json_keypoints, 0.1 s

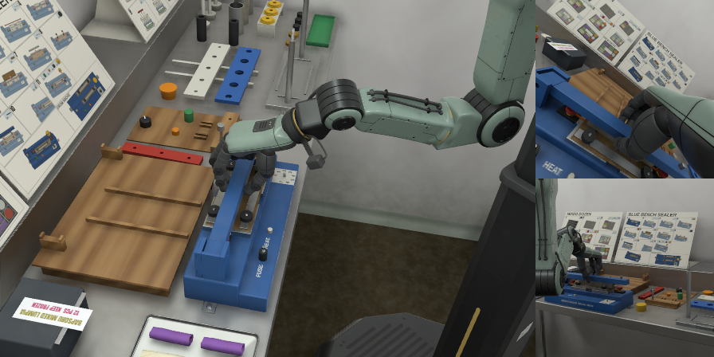R 298 393 115, 18 14 -97, 74 63 22, 25, tips 20 33 148, 31 77 150, 8 77 149, -14 52 68. Base. Camera -379 912 855, 57 -50 -65, -63 -77 4
{"arm": {"points": [276.4, 376.5, 232.0, 280.9, 378.6, 110.0, 314.4, 407.2, 120.1], "thumb": [19.7, 32.8, 148.1], "index": [30.7, 77.0, 149.6], "middle": [8.4, 77.1, 149.0], "ring": [-13.9, 51.9, 67.5]}, "base": [0.0, 0.0, 0.000]}

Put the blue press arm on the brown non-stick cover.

{"arm": {"points": [275.6, 375.4, 234.1, 285.6, 382.5, 113.7, 308.2, 401.8, 120.6], "thumb": [20.9, 59.8, 139.1], "index": [28.7, 65.2, 145.6], "middle": [7.1, 65.5, 144.3], "ring": [-13.8, 52.0, 67.6]}}
